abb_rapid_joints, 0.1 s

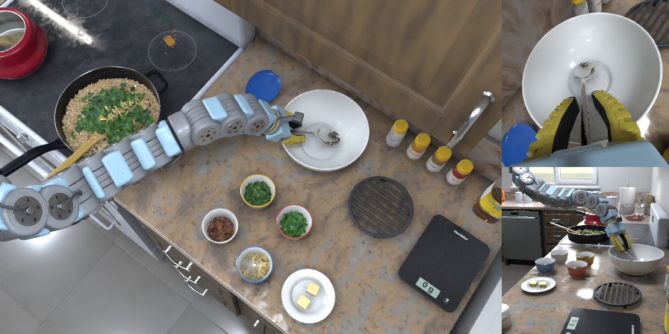R joints -25 13 -24 11 136 19 20, 531 624 91, 44 44 -78, 64 -77 -7, 26. Torso joints 535. Base. Camera 737 8 1375, -20 33 -92, 87 48 -1
MoveAbsJ [-25.4,13.1,-23.8,11.5,136.3,19.2,20.2], vmax, fine, tool0;
g_MoveTo 26.0;
Set_torso [535.1];
Set_base [0.0,0.0,0.0];

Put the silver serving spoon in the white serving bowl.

MoveAbsJ [-24.9,12.7,-25.0,12.4,135.3,20.1,17.8], vmax, fine, tool0;
g_MoveTo 66.2;
